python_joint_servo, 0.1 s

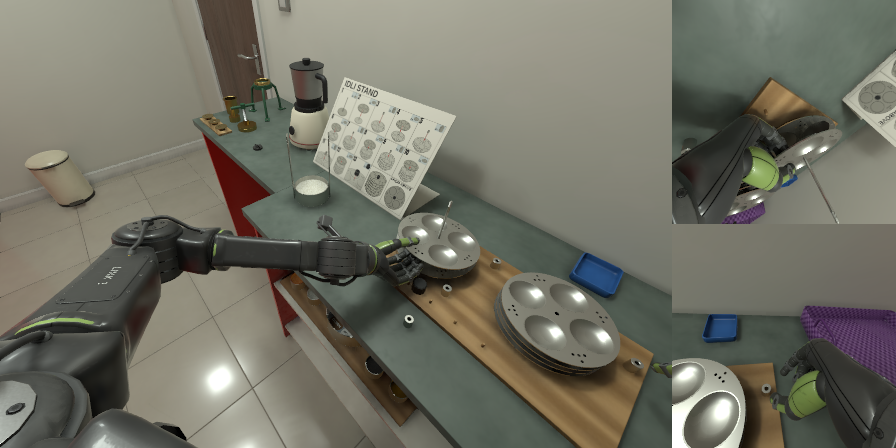R joints 67 88 -81 127 37 -68 120, 437 -412 86, 35 21 -91, 51 -86 0, 17, tips 15 25 124, 15 69 125, 6 44 75, -10 40 66, -21 39 59. L joints 63 39 -86 109 -154 39 48, 550 11 85, 74 -67 6, -7 2 100, 15, tips 15 -33 124, 18 -63 125, 5 -64 124, -12 -62 121, -28 -63 110. Torso joints 430. Base. Camera 99 27 545, 68 25 -68, 34 -94 0
right.servo_j([1.161, 1.541, -1.418, 2.214, 0.638, -1.190, 2.099])
right.gripper.move(0.017)
right.move_thumb(0.015, 0.025, 0.124)
right.move_index(0.015, 0.069, 0.125)
right.move_middle(0.006, 0.044, 0.075)
right.move_ring(-0.010, 0.040, 0.066)
right.move_little(-0.021, 0.039, 0.059)
left.servo_j([1.103, 0.674, -1.498, 1.896, -2.695, 0.684, 0.844])
left.gripper.move(0.015)
left.move_thumb(0.015, -0.033, 0.124)
left.move_index(0.018, -0.063, 0.125)
left.move_middle(0.005, -0.064, 0.124)
left.move_ring(-0.012, -0.062, 0.121)
left.move_little(-0.028, -0.063, 0.110)
torso.move(0.430)
base.move(0.000, 0.000, 0.000)

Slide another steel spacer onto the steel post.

right.servo_j([1.127, 1.502, -1.438, 2.183, 0.585, -1.186, 2.146])
right.move_thumb(0.015, 0.024, 0.124)
right.move_ring(-0.010, 0.041, 0.067)
left.servo_j([1.086, 0.703, -1.490, 1.938, -2.713, 0.695, 0.852])
left.gripper.move(0.020)
left.move_thumb(0.015, -0.031, 0.124)
left.move_index(0.020, -0.064, 0.125)
left.move_middle(0.004, -0.070, 0.125)
left.move_ring(-0.012, -0.063, 0.122)
left.move_little(-0.028, -0.066, 0.110)
